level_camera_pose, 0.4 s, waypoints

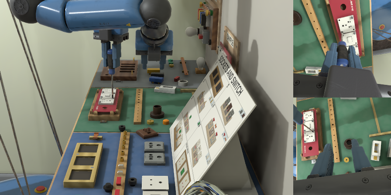R 20 329 1207, 0 75 67, 100 1 0, 37. L -104 362 1330, 0 100 0, -91 0 41, 22. Base. Camera 510, 0 34 94, 100 -1 0
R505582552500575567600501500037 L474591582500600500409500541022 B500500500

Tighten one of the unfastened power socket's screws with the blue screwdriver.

L474591583500600500468500595000
